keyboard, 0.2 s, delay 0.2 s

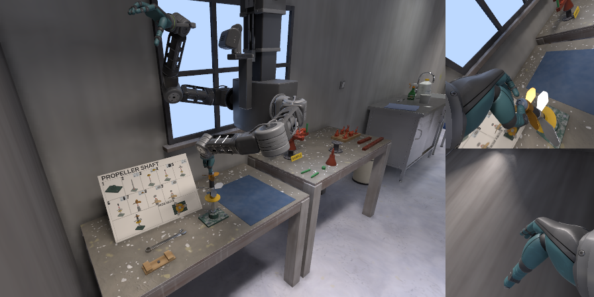R -259 -85 925, -31 57 -76, -33 -81 -48, 96, tips 15 -12 123, 21 106 124, 4 106 125, -13 107 122. L -79 572 1100, -1 100 0, 5 0 -100, 12, tips 18 -27 106, 18 -66 108, 6 -43 74, -10 -40 66. Base. Camera 851, -1 37 93, 100 3 0

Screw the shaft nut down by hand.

L> d1 w2 q6
